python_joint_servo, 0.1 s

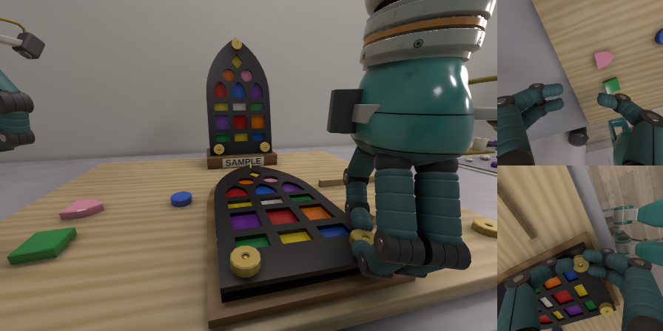R joints 112 58 -86 134 -90 78 108, 340 -95 859, 0 -1 -100, -99 14 0, 14, tips 0 -17 129, 12 12 131, -12 17 131. L joints 132 99 -106 131 -76 79 -44, 376 299 934, 0 1 -100, -14 -99 0, 44, tips 0 31 129, 12 -30 130, -12 -30 131. Torso joints 409. Base. Camera 193 5 982, 95 5 -31, 6 -100 0
right.servo_j([1.955, 1.011, -1.496, 2.340, -1.574, 1.358, 1.889])
right.gripper.move(0.014)
right.move_thumb(0.000, -0.017, 0.129)
right.move_index(0.012, 0.012, 0.131)
right.move_middle(-0.012, 0.017, 0.131)
left.servo_j([2.310, 1.729, -1.845, 2.289, -1.328, 1.372, -0.759])
left.gripper.move(0.044)
left.move_thumb(0.000, 0.031, 0.129)
left.move_index(0.012, -0.030, 0.130)
left.move_middle(-0.012, -0.030, 0.131)
torso.move(0.409)
base.move(0.000, 0.000, 0.000)

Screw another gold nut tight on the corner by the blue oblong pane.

right.servo_j([1.956, 1.005, -1.495, 2.338, -1.577, 1.356, 1.903])
right.gripper.move(0.011)
right.move_thumb(0.000, -0.018, 0.129)
right.move_index(0.012, 0.013, 0.131)
right.move_middle(-0.012, 0.018, 0.131)
left.servo_j([2.310, 1.730, -1.845, 2.289, -1.328, 1.372, -0.761])
